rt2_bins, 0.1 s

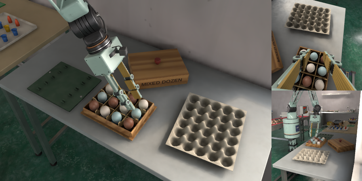R 697 -537 124, 6 -49 -87, -99 -14 1, 52. Base. Camera 128 -903 876, 59 36 -72, 53 -85 1

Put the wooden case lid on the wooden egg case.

0 141 130 128 134 129 128 179 128 128 128
